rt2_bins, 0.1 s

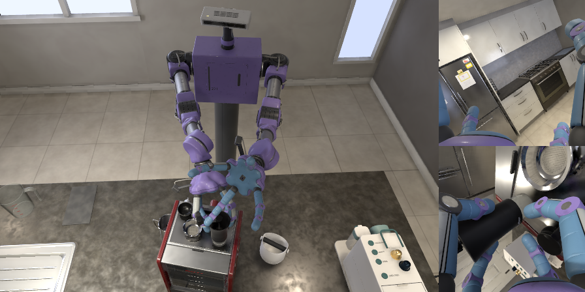R 935 8 1301, 69 28 -66, -66 63 -42, 68, tips 0 -49 179, 38 0 176, 0 38 176, -52 3 179. L 993 31 1542, 84 -46 29, -53 -80 28, 195, tips 0 110 179, 146 0 157, 0 -110 179, -145 0 159. Camera 1465 50 2289, -66 -4 -75, -6 100 0

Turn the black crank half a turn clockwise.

0 127 128 128 128 128 128 155 128 126 127 130 128 128 128 130 128 126 127 127 125 137 135 128 128 128 0 128 128 128 128 128 128 128 128 128 128 128 128
